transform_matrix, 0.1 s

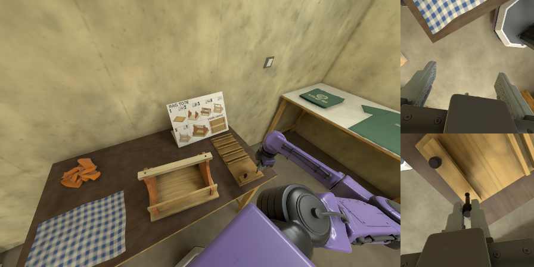R 228 -545 96, 1 0 -100, 74 -67 1, 15. L 330 400 300, 0 0 -100, -77 -64 0, 94. Base. Head -38 44. Camera 115 -51 725, 57 -44 -69, -61 -79 0
right matrix: 0.670 0.743 0.007 0.228 0.743 -0.670 -0.002 -0.545 0.003 0.006 -1.000 0.096; gripper: 0.015
left matrix: 0.642 -0.766 0.002 0.330 -0.766 -0.642 0.004 0.400 -0.002 -0.004 -1.000 0.300; gripper: 0.094
base: 0.000 0.000 0.000
head: -0.661 0.768

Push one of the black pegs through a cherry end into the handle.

right matrix: 0.670 0.743 0.003 0.227 0.743 -0.670 -0.001 -0.544 0.002 0.003 -1.000 0.155; gripper: 0.001
left matrix: 0.642 -0.767 0.002 0.330 -0.767 -0.642 0.004 0.400 -0.002 -0.004 -1.000 0.300
